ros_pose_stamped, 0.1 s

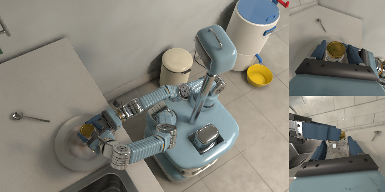R 17 615 994, -5 99 10, 100 5 0, 67. L 11 634 1029, 90 22 -37, 24 -97 0, 67. Camera -508 706 2098, 43 -29 -85, -53 -85 2
right_pose: {position: {x: 0.0170, y: 0.6147, z: 0.9944}, orientation: {x: -0.462, y: -0.488, z: -0.510, w: 0.537}}
right_gripper: {position: 0.0669}
left_pose: {position: {x: 0.0113, y: 0.6336, z: 1.0291}, orientation: {x: -0.823, y: -0.102, z: -0.555, w: 0.066}}
left_gripper: {position: 0.0669}

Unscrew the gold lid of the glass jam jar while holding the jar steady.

right_pose: {position: {x: 0.0169, y: 0.6153, z: 0.9946}, orientation: {x: -0.461, y: -0.487, z: -0.511, w: 0.538}}
right_gripper: {position: 0.0565}
left_pose: {position: {x: 0.0126, y: 0.6338, z: 1.0285}, orientation: {x: -0.828, y: -0.040, z: -0.559, w: 0.023}}
left_gripper: {position: 0.0474}
